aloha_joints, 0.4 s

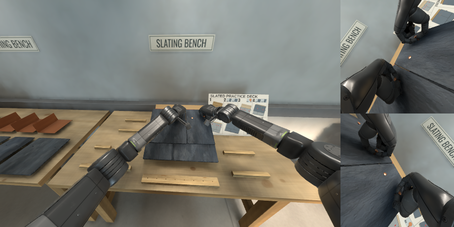R joints 87 34 -85 67 60 -30 10, 741 -177 948, 46 -3 -89, 76 53 38, 0, tips 17 36 106, 19 52 108, 7 44 68, -10 41 61, -22 40 55. L joints 70 3 -52 59 18 -46 12, 739 -23 948, 53 6 -84, -73 54 -42, 0, tips 17 -36 106, 19 -52 108, 7 -43 68, -10 -41 61, -21 -40 55. Torso joints 256. Base. Head 3 28. Camera 122 3 1367, 84 5 -53, 5 -100 0
[1.218, 0.048, -0.905, 1.033, 0.308, -0.811, 0.210, 0.00, 0.017, -0.036, 0.106, 0.019, -0.052, 0.108, 0.007, -0.043, 0.068, -0.010, -0.041, 0.061, -0.021, -0.040, 0.055, 1.511, 0.586, -1.482, 1.167, 1.047, -0.519, 0.169, 0.00, 0.017, 0.036, 0.106, 0.019, 0.052, 0.108, 0.007, 0.044, 0.068, -0.010, 0.041, 0.061, -0.022, 0.040, 0.055, 0.256, 0.000, 0.000, 0.000, 0.053, 0.490]

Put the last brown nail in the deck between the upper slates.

[1.218, 0.048, -0.905, 1.031, 0.307, -0.809, 0.210, 0.12, 0.017, -0.026, 0.108, 0.018, -0.062, 0.108, 0.007, -0.043, 0.070, -0.010, -0.040, 0.063, -0.021, -0.040, 0.057, 1.511, 0.585, -1.483, 1.165, 1.047, -0.519, 0.167, 0.12, 0.017, 0.026, 0.108, 0.018, 0.063, 0.108, 0.007, 0.044, 0.072, -0.010, 0.041, 0.063, -0.022, 0.040, 0.057, 0.256, 0.000, 0.000, 0.000, 0.054, 0.493]
